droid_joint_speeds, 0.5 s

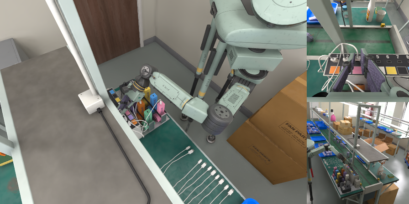R joints 31 104 86 102 121 86 -86, 400 -626 220, 47 -54 -70, -76 -65 0, 15. Torso joints 621. Base. Camera 831 -431 928, -57 -4 -82, -8 100 0

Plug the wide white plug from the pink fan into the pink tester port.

[-0.01, -0.03, 0.01, 0.01, 0.00, -0.01, -0.03, 1.00, 0.000, 0.000, 0.000, 0.000]
